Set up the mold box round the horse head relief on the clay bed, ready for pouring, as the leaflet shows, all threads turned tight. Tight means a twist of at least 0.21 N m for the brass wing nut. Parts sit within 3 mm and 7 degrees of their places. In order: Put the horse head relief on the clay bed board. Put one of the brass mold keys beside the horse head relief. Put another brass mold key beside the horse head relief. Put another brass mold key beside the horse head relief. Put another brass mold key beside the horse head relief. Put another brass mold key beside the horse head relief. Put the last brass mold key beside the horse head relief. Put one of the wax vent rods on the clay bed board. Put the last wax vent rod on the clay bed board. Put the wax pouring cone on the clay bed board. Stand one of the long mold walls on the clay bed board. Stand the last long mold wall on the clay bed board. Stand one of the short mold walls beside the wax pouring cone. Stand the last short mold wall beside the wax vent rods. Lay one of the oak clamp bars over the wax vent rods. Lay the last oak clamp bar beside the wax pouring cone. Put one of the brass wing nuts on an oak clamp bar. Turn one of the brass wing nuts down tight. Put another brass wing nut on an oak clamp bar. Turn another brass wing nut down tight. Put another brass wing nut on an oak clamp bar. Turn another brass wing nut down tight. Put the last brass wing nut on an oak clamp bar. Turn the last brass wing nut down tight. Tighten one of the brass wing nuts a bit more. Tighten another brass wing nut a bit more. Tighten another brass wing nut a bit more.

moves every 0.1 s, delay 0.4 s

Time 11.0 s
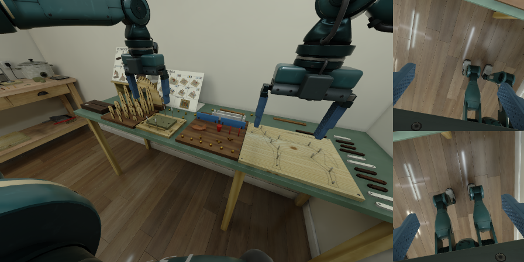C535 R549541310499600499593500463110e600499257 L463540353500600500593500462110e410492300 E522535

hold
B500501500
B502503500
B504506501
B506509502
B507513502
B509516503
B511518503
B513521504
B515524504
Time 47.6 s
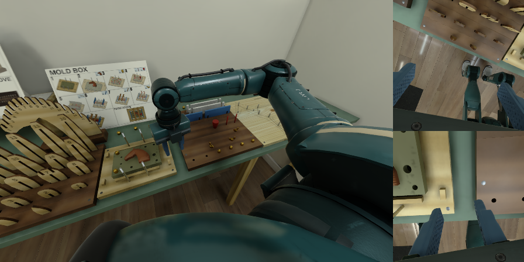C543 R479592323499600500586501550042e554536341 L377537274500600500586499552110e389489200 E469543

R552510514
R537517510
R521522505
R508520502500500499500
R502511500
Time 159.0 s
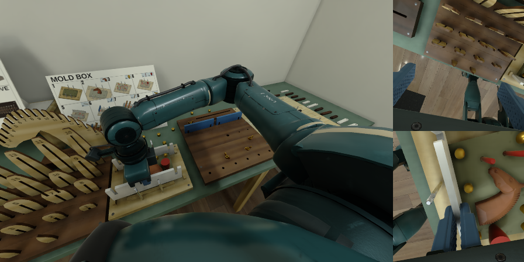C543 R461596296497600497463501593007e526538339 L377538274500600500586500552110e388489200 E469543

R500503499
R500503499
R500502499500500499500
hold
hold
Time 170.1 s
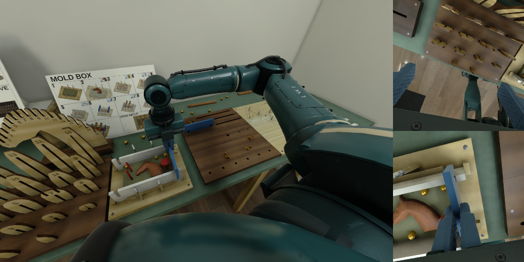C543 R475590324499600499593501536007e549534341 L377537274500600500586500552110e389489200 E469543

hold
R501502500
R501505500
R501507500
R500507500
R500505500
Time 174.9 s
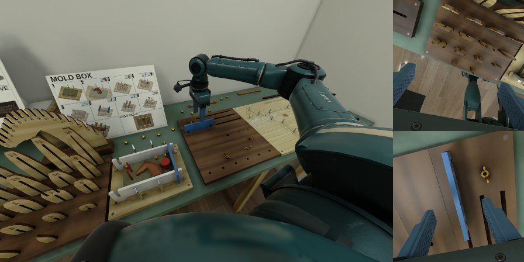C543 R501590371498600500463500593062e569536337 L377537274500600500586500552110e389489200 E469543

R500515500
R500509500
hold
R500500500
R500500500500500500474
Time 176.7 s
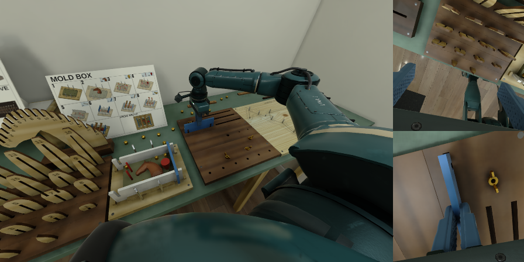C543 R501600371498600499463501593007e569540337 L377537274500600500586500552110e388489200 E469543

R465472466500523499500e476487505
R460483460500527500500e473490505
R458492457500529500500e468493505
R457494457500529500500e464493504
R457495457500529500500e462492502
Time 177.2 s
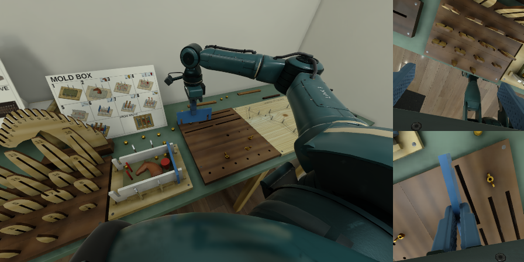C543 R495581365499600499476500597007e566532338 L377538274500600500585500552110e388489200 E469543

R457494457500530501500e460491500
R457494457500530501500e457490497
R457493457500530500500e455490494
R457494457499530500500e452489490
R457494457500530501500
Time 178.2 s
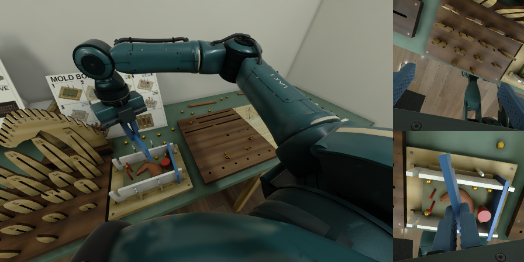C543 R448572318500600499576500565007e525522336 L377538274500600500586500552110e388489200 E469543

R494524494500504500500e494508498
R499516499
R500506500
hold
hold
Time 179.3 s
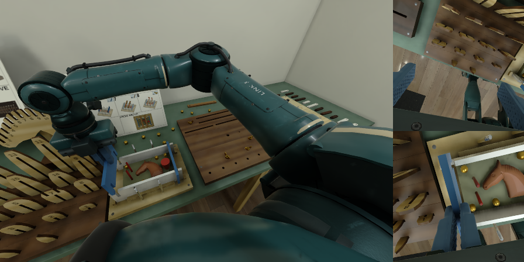C543 R435582303500600499593501537007e506524329 L377537274500600500586500552110e389489200 E469543

R500513499
R500508499
R500506499
R500505500499500500500
R500503500
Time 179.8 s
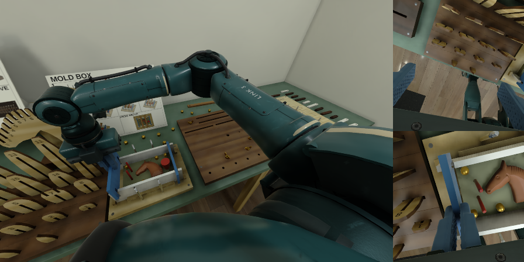C543 R435589303500600499593500537007e506528329 L377537274500600500586500552110e389489200 E469543

hold
hold
hold
hold
R500500499
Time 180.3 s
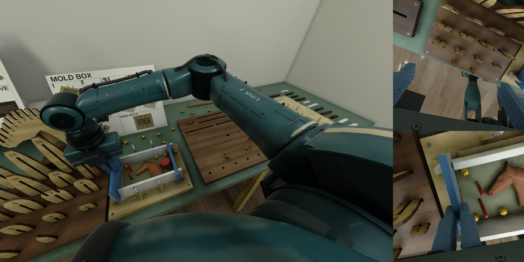C543 R435591303500600498593501537007e506530329 L377537274500600500586500552110e389489200 E469543

hold
hold
R500502498
R500505498
R499508498
R499508498
R499505498
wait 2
R500506498
R500511498
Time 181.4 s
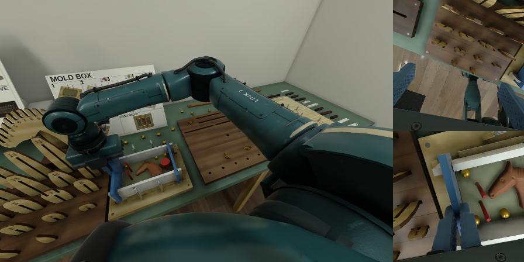C543 R434594303500600499593500537007e505531329 L377537274500600500586500552110e388489200 E469543

R500511498
R500508498
R500505498
hold
hold
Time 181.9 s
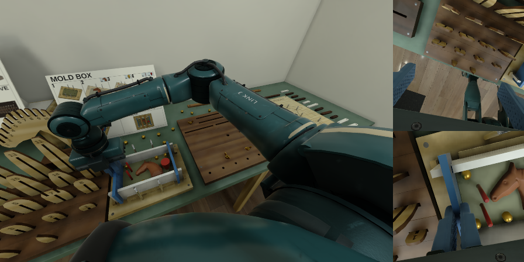C543 R435597303500600499593501537007e505532329 L377537274500600500586500552110e389489200 E469543

R500501498499500500510
R500501498499500500508
hold
hold
R500499501
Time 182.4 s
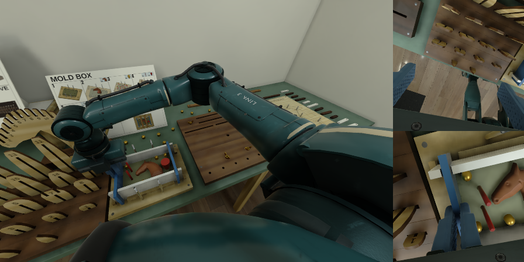C543 R435598303500600499593501537007e505534330 L377537274500600500586500552110e388489200 E469543

R500492501
R501484501e502488500
R505471503500499500500
R511462507500498500533
R526467518500494500500
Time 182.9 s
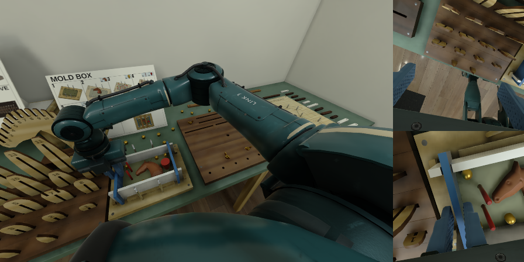C543 R435598302500600498593501537015e505534330 L377537274500600500586500552110e389489200 E469543

R540479528500491500500
R550489534500489499500e552494519
R552495535500489499500e556497516
R553498535500489499500e557500512
R553498535500489499500
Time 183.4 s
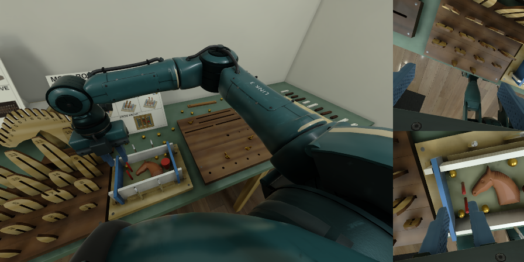C543 R442583308499600499591501542031e512526332 L377537274500600500586499552110e389489200 E469543

R552498536500488499500
R552498536500488499500
R552498535500489499500
R552498535500489499500
R552498535500489499500e549503488
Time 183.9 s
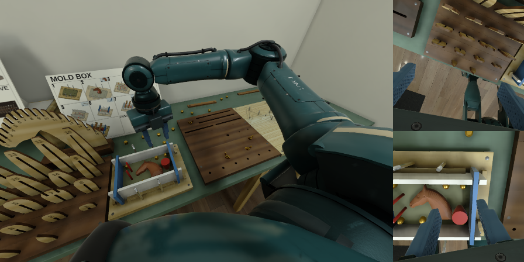C543 R469580326499600499580501559048e541525340 L377537274500600500586499552110e389489200 E469543

R552498535500489499500
R552498535500489499500
R552498536500488499500
R552498536500488500500
R552498535500489500500
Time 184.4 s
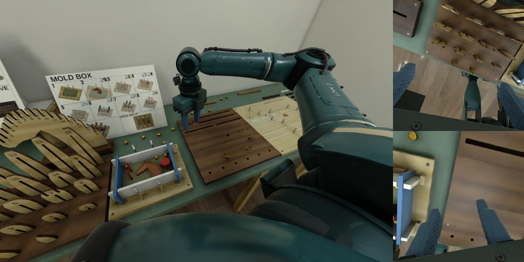C543 R497579345500600499566501575048e569529337 L377537274500600500586500552110e388489200 E469543

R551498535500489499500
R552498536500488499500e518500487
R552498536500488500500
R551497535501489500500
R550498534501489499500
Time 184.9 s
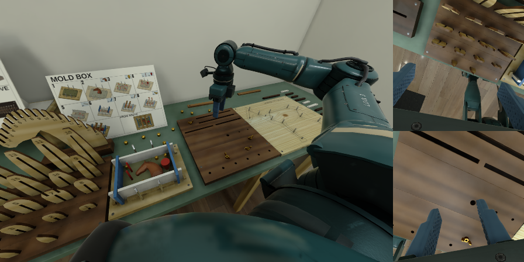C543 R524578364499600499550501587048e588533328 L377537274500600500586500552110e388489200 E469543

R546500532500489499500
R533508523500492500500
R518516513
R507513505501498499500
hold
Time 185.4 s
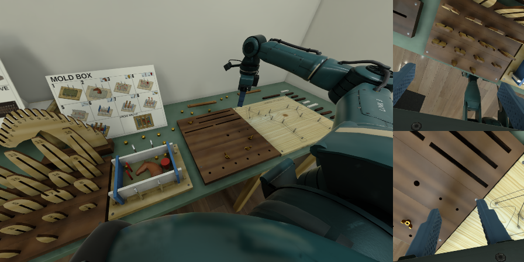C543 R551577383500600500531500595048e595534323 L377537274500600500586500552110e388489200 E469543

hold
hold
hold
hold
R499500501
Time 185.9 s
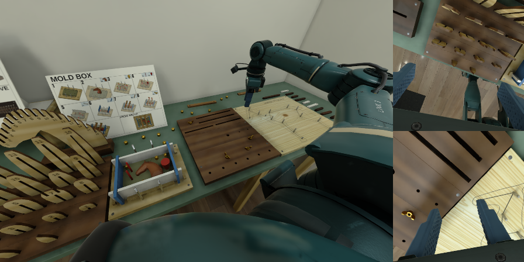C543 R558582388500600500525500597048e596535322 L377537274500600500586500552110e389489200 E469543

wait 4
B499498503
B498494507
B497488512
B496484517
B494479522
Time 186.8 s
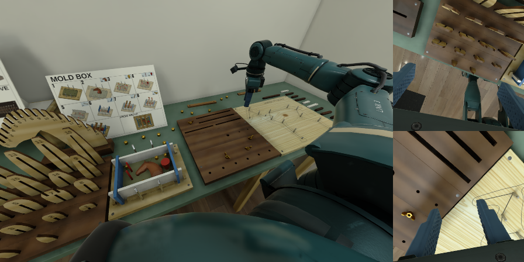C543 R558582388500600500525500597048e596535323 L377537274500600500586500552110e389489200 E469543

B493476527
B493472531
B492469535
B491466537
B491464539
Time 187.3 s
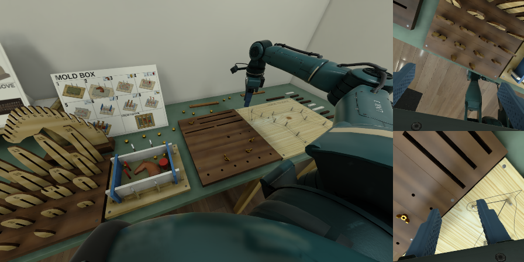C543 R558582388500600500525500597048e596535323 L377537274500600500586500552110e389489200 E469543

B491463541
B491462543
B490460544
B490460543
B491461542
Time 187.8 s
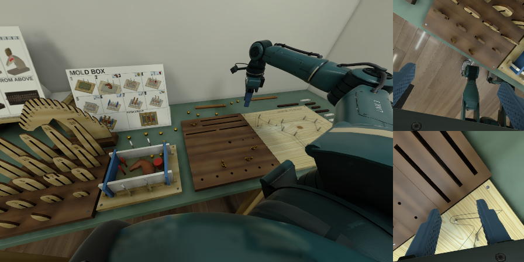C543 R558582388500600500525500597048e596535323 L377537274500600500586499552110e388489200 E469543

B491463541
B491464540
B492467537
B492469534
B493473529
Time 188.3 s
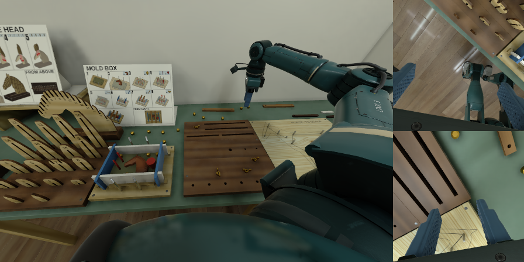C543 R558582388500600500525500597048e596535325 L377537274500600500586500552110e391489199 E469543

B494476526
B495481522
B496485517
B497490511
B498494506
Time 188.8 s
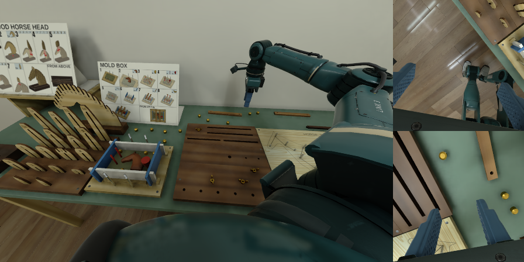C543 R558582388500600500525500597048e595535323 L377537274500600500586500552110e388489200 E469543

hold
hold
hold
hold
hold
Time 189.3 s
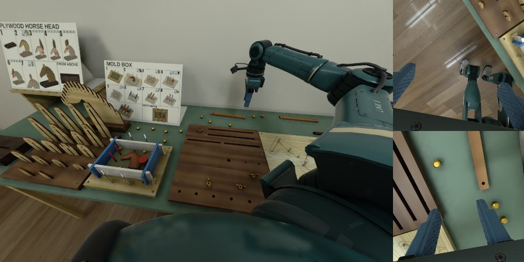C543 R558582388500600500525500597048e595535323 L377537274500600500586500552110e388489200 E469543

R501508507
R501516515
R502526524
R502530529
R502527526
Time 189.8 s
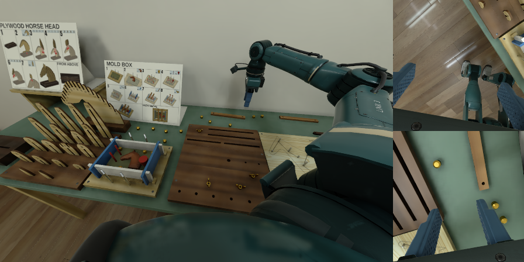C543 R558582388500600500525500597048e596535323 L377537274500600500586500552110e388489200 E469543

R501520519
R501511510
hold
hold
hold
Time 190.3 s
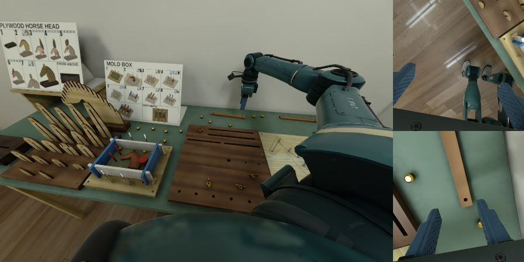C543 R559595400500600500525500597048e587537329 L377537274500600500586500552110e389489200 E469543

R497510501500499500500
R494521501500498500500
R493527501500498500500
R494524501500498500500
R497515501
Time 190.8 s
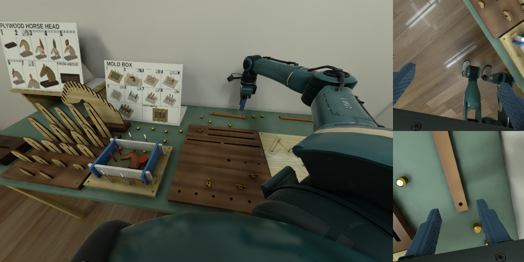C543 R559597402500600500525500597048e584538331 L377537274500600500586500552110e389489200 E469543

hold
R500500500
hold
R500500500500500500486
R500506500
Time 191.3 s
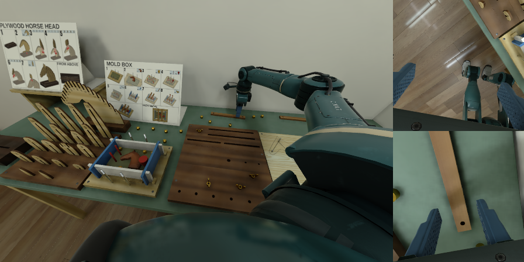C543 R556608402500600500522500598048e582542332 L377537274500600500586500552110e389489200 E469543

R500513499
R500516499
R500514500
R500508500
hold
hold
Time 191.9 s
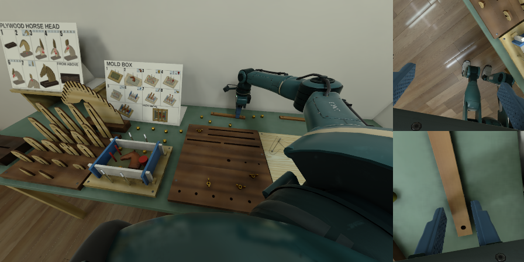C543 R556611402500600500522500598034e582543332 L377537274500600500586500552110e389489200 E469543

R500501500501500500466
hold
hold
R501501501
hold
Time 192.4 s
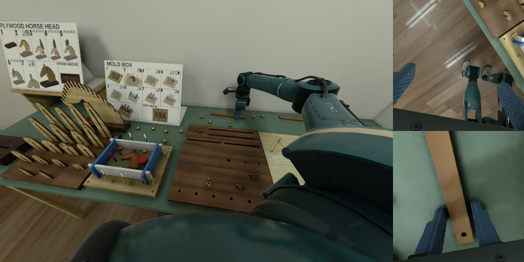C543 R556614402500600500522500598033e581545332 L377537274500600500586500552110e389489200 E469543

R501501501500500500500
hold
hold
hold
R500494500
R499486500e501491501
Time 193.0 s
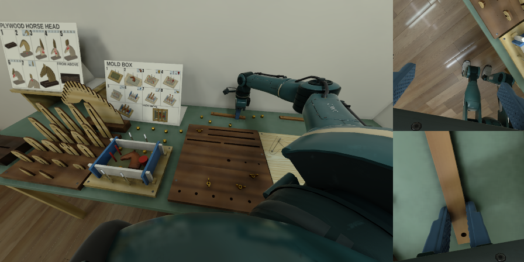C543 R556614402500600501522499598021e582545332 L377537274500600500586500552110e389489200 E469543

R494471498500498500500
R487461493500496500500
R470463484500489501500
R455474476499483500500
R445485472499480500500
R442490471500479500500e490495505
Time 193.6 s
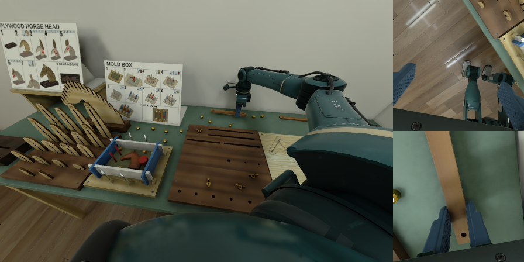C543 R555606402500600501520499598021e582542332 L377538274500600500586500552110e388489200 E469543

R442492470500478501500e486493507
R441492469499478501500
R441493469499478500500
R442493470500478500500
R443493470500478501500
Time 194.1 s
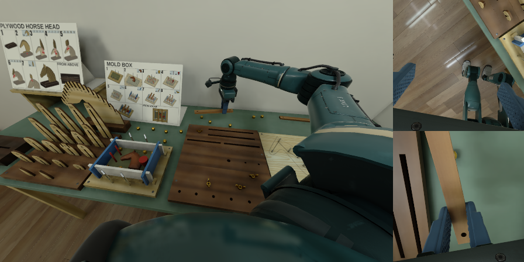C543 R530595388500600501488499599021e582538332 L377538274500600500586500552110e388489200 E469543

R442492470499478501500e466495510
R442492470499479500500e459494510
R442492470500479500500e456493508
R442492470500478500500e455494505
R442492470500478501500e451496503
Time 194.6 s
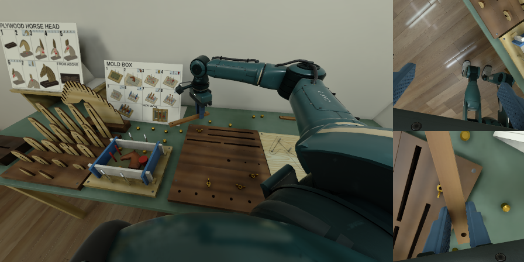C543 R499591372499600501450499587021e569536337 L377537274500600500586500552110e388489200 E469543

R442492470500478501500e451496499
R442493470500479501500e449495495
R442492470500479500500
R442491470500479500500
R444492471500479500500
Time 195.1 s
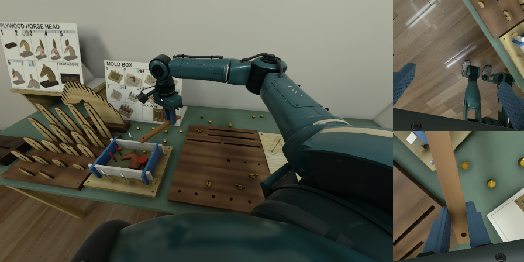C543 R469587356499600500420500560021e546533341 L377538274500600500586500552110e389489200 E469543

R447495473500480501500
R461504480500485501500
R478514488500492501500e478504490
R492513496500497500500
hold
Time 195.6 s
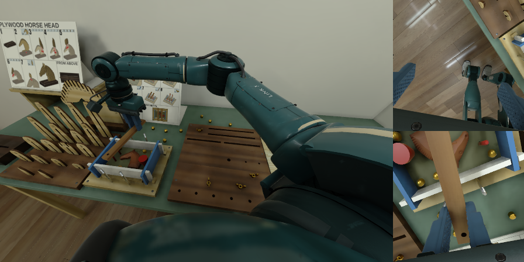C543 R442582341500600499404500529021e517530335 L377536274500600500586500552110e389488200 E469543

hold
hold
R500502500499500501500
R500504499
R500505499
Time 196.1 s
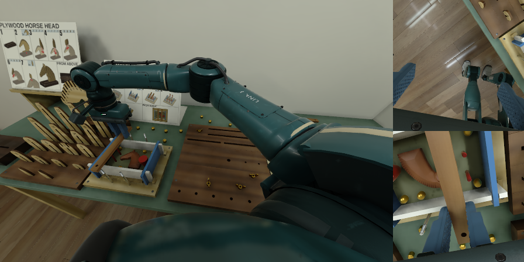C543 R430586335499600499401500515021e506532330 L377537274500600500586500552110e389488200 E469543

R500504499
R500504500
R501505500
hold
hold
hold
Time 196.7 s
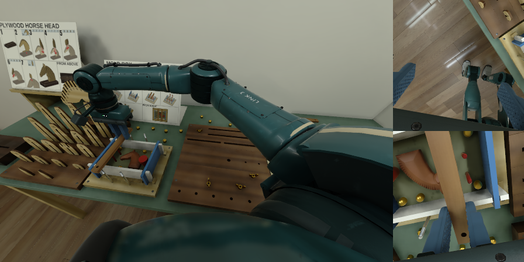C543 R430588335498600498401499515021e506533330 L377537274500600500586500552110e389488200 E469543

R500495500
R500491500
R499492500
hold
hold
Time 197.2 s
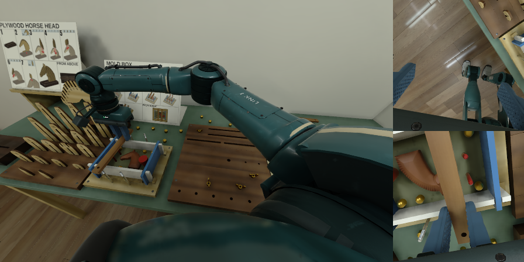C543 R430589335498600498401499515021e507534331 L377537274500600500586500552110e389488200 E469543

hold
R501501500502500500500
R501503500504500500500
R500504500
R500504500501500499500
R500505500
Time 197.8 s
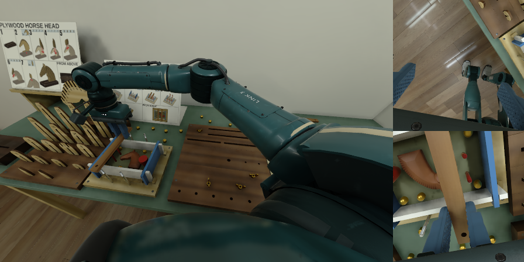C543 R430586335499600499401499515021e506533330 L377537274500600500586500552110e389488200 E469543

R500505500
R500503500
hold
hold
hold
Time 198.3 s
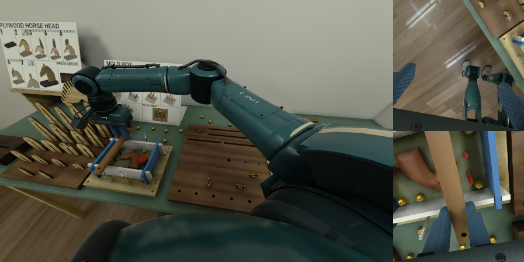C543 R430589335500600502401499514021e506533330 L377537274500600500586500552110e389488200 E469543

R500504500
R500509500
R500510499
R499508499501500500500
R500505500
R501503501500499501500
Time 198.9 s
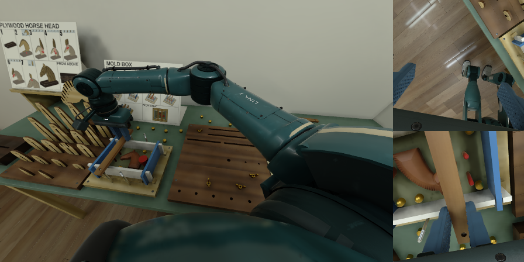C543 R430590335499600502401499514021e506534330 L377537274500600500586500552110e389488200 E469543

R500502501500500500500
R498501501501502500500
R498500499
R500500498500500500500
R501501499500499500500
